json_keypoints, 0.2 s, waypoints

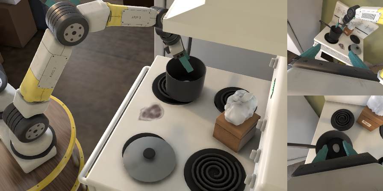R 724 -327 181, 38 -26 -89, -58 -81 -1, 62. L 459 69 378, 45 -67 -59, -75 -64 15, 110. Camera -81 -1003 1082, 44 53 -72, 75 -66 -3
{"right": {"points": [678.0, -296.1, 287.0, 747.7, -294.2, 181.2, 700.2, -360.5, 180.2]}, "left": {"points": [404.4, 149.1, 448.1, 409.8, 27.0, 387.5, 507.7, 110.1, 367.9]}}

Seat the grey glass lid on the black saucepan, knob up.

{"right": {"points": [590.3, -316.1, 287.4, 660.9, -323.8, 182.4, 606.2, -384.3, 181.8]}, "left": {"points": [404.6, 148.5, 448.4, 410.1, 26.4, 387.8, 508.1, 109.6, 368.4]}}
